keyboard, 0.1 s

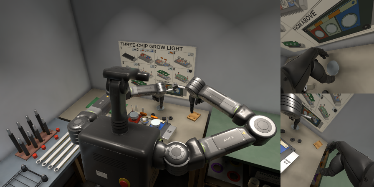R 249 663 861, 0 100 0, 42 0 91, 66, tips 15 6 124, 24 87 126, 6 87 126, -10 40 66, -21 39 60. L 87 847 1157, 0 100 0, 10 0 -100, 72, tips 15 -3 124, 24 -90 125, 6 -90 125, -10 -40 66, -21 -39 60. Base. Camera 896, -4 54 84, 100 7 0

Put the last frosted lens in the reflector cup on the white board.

L> d1
